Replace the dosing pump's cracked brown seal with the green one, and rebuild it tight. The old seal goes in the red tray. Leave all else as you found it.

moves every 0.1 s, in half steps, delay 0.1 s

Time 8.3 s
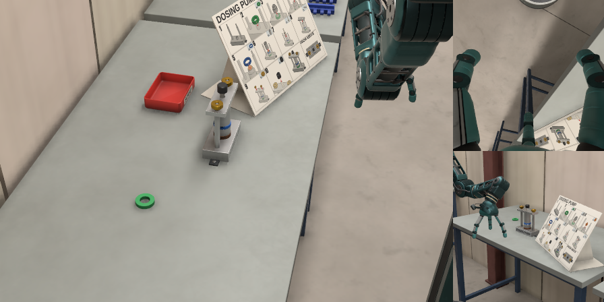C538 R605734620500600500405500533148t500416653i573542653m427542653e588688561

hold
R500494500
R500482500e500482500
R500468500e500466500
R500466500e500462500
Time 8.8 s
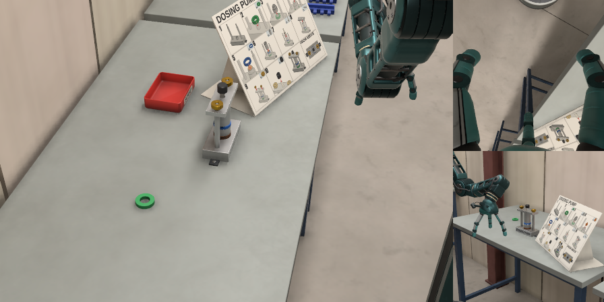C538 R605731620500600500405500533148t500416653i573542653m427542653e588687561

R501476498e500474500
hold
hold
hold
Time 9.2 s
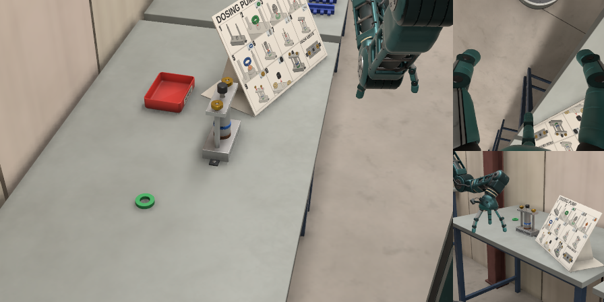C538 R606727620500600500405500533148t500416653i573542653m427542653e588681561

hold
R472492505502492501500t500501500i499500500m501500500
R442486511503482502500t500507500i494497500m506497500
R419482512506474502500t500512500i490494500m510494500
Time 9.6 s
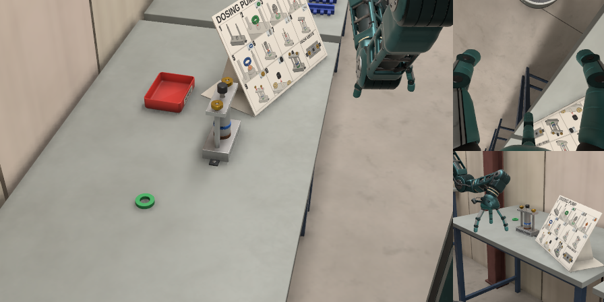C538 R602726621499600501404499528148t500417653i572542653m428542653e587681561

R407480511506468502500t500511500i490494500m510494500
R401478506506466502500t500509500i491495500m509495500
R401478499505466503500t500506500i491495500m509495500
R402478493505466503500t500505500i491495500m509495500
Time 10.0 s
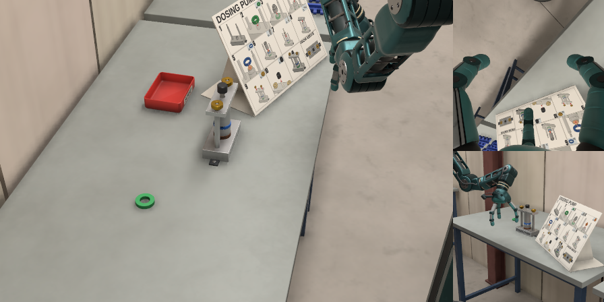C538 R581722623498600505400497505122t500430653i560535653m440535653e578682559

R401480488505466503500t500505500i491495500m509495500
R400480482503466502500t500506500i491495500m509495500
R401482478502466504500t500508500i491495500m509495500
R405482473502466504500t500508500i490494500m510494500
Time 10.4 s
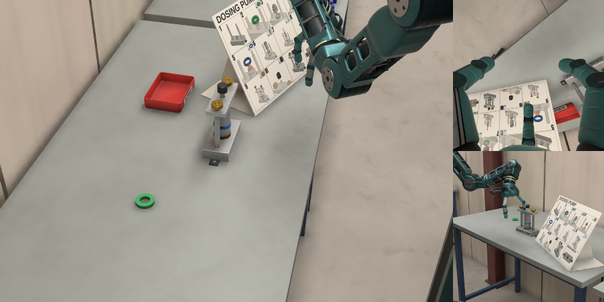C538 R559717620495600507402496479101t500437653i549528653m451528653e569683556

R406482467503466502500t500508500i490494500m510494500
R408484460503466502500t500508500i490494500m510494500
R410484457502466504500t500508500i490494500m510494500
R414484452501466503500t500508500i489494500m511494500
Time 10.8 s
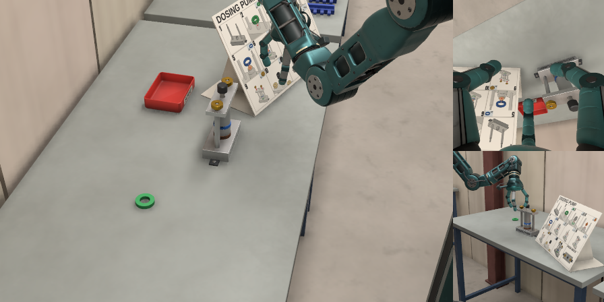C538 R538713612491599507411495454077t500447653i538522653m462522653e561683551

R414486448502464501500t500511500i489494500m511494500
R418488443502464501500t500512500i489493500m511493500
R421486438502464501500t500513500i495497500m505497500
R425488433502464501500t500513499i495497499m505497499
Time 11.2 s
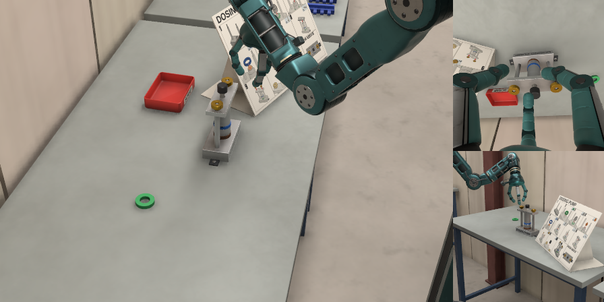C538 R520710601489599506427496432049t500460653i525515653m475515653e554684544

R430490429500464500500t500513499
R432490426500466500500t500508497i487492495m513492495
R436490424500466500500t500501500i498499500m502499500
R443492421500464500500t500501500i498499500m502499500
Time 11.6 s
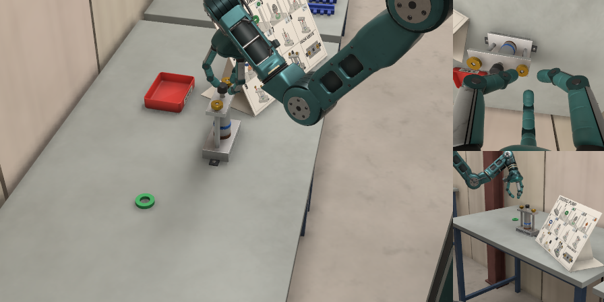C538 R504708585488599504448497415028t500474651i518510651m482510651e548685536

R447492419500464500500t500514496i487492493m513492493
R450494414498464499500t500500501i503502501m497502501
R456494413499464497500t500501500i499500500m501500500
R461496412499464497500t500494503i510506505m490506505
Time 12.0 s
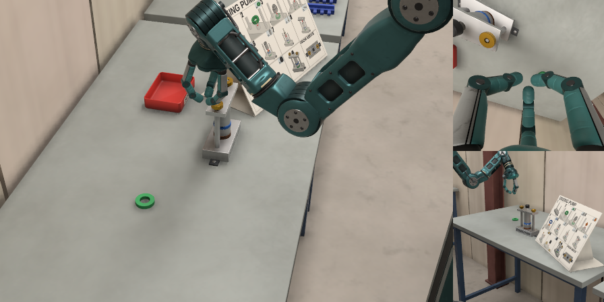C538 R492706566489599501473497404019t500479651i514508649m486508649e544686528

R466496413499464497500i506503502m494503502
R470498411499464497500
R475498410502466497500
R480498410502466497500
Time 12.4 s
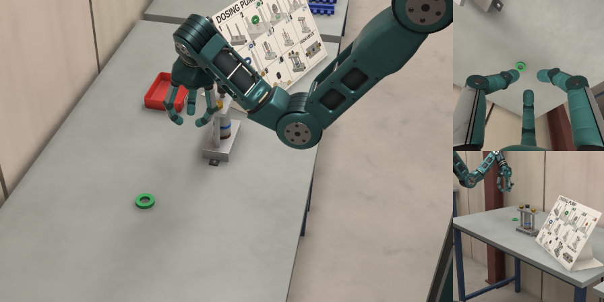C538 R485706547491600499500499400032t500475653i521512652m479512652e542686519

R482498410501464496500
R488500409501464496500
R492500409501464496500
R498502411501466496500
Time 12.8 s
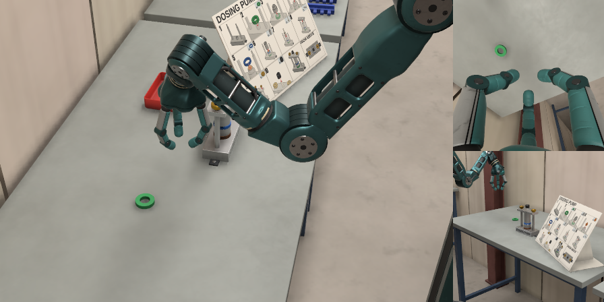C538 R482705527495600499527500404033t500475653i521512652m479512652e542687510

R502502413502466494500
R505502426502470494500
R506502443501476496500
R503502468
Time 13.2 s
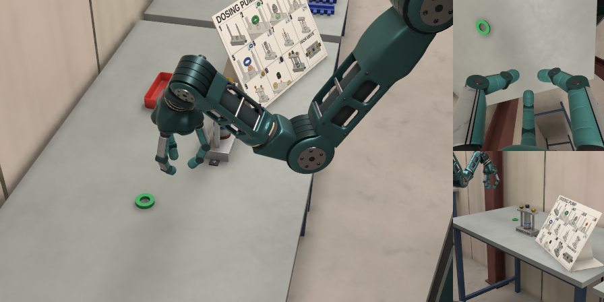C538 R482706509500600500549500413033t500475653i521512652m479512652e543688502

R501500491500496500500
hold
hold
R500500500
